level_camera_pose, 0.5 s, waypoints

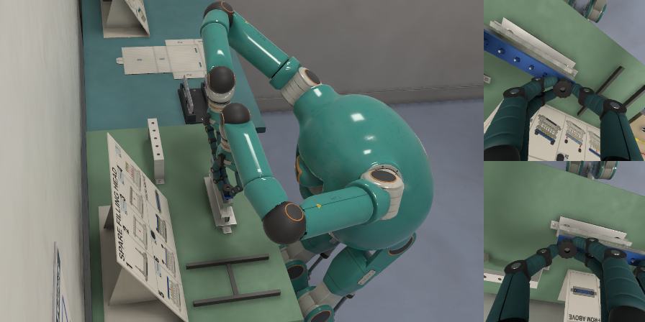R 18 1066 1280, 0 100 -1, 50 -1 -87, 19, tips 0 -16 145, 12 20 146, -12 20 146. L 55 1066 1122, 0 100 1, 66 0 -75, 19, tips 0 18 144, 12 -18 146, -12 -18 146. Base. Camera 1202, 6 65 76, 100 -8 0
R504766570500600499550499413019t500500500i500500500m500500500 L514766531500600501566500425019t500500500i500500500m500500500 B500500500

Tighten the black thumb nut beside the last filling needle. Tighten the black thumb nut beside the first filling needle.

R505766570500600499540499408005t500522489i500481493m500483494 L514766531500600501558500418005t500480490i500518493m500517493
